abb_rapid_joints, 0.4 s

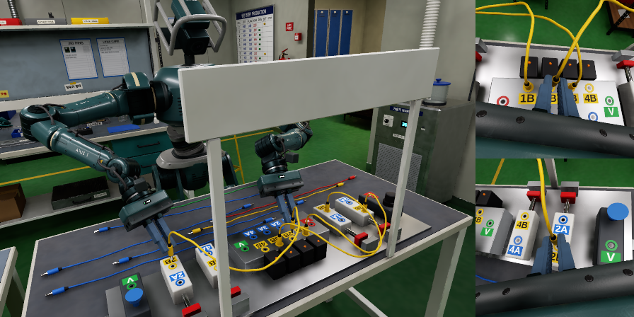R joints 89 63 -108 103 58 -31 39, 575 -280 103, 66 24 -71, 34 -94 -1, 10. L joints 58 15 -63 83 23 -70 50, 631 23 104, 70 -13 -70, -18 -98 0, 10. Torso joints 379. Base. Camera 1161 -384 530, -83 42 -36, 46 89 -4
T_ROB_R: MoveAbsJ [89.1,63.5,-108.0,102.6,57.9,-31.5,38.7], vmax, fine, tool0;
T_ROB_R: g_MoveTo 10.1;
T_ROB_L: MoveAbsJ [58.0,15.0,-63.4,83.5,22.9,-70.2,49.7], vmax, fine, tool0;
T_ROB_L: g_MoveTo 10.4;
Set_torso [379.1];
Set_base [0.0,0.0,0.0];

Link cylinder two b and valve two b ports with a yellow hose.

T_ROB_R: MoveAbsJ [86.1,62.7,-107.7,101.2,54.6,-29.6,40.8], vmax, fine, tool0;
T_ROB_R: g_MoveTo 0.5;
T_ROB_L: MoveAbsJ [56.3,15.1,-63.9,82.2,21.5,-67.9,50.0], vmax, fine, tool0;
T_ROB_L: g_MoveTo 0.3;
Set_base [0.1,0.0,0.0];
